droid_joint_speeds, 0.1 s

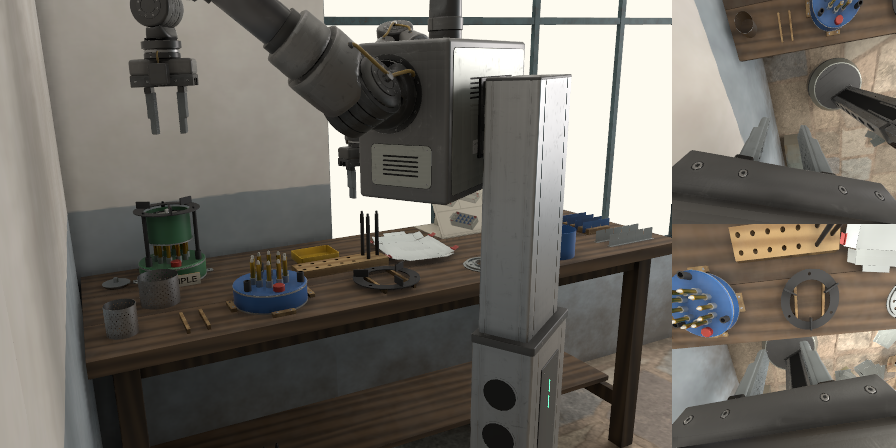R joints 111 28 -115 137 -67 2 38, 380 -200 276, 0 0 -100, -39 -92 0, 44. L joints 150 43 -130 116 -78 38 99, 432 350 494, 0 0 -100, -80 -61 0, 41. Torso joints 856. Base. Camera -462 1057 582, 58 -78 -25, -81 -59 -3

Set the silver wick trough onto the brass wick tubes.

[-0.09, 0.25, -0.11, 0.12, -0.03, -0.19, -0.16, 0.60, 0.00, -0.01, 0.01, 0.00, 0.00, 0.00, 0.01, 0.63, -0.001, 0.000, 0.000, 0.00]
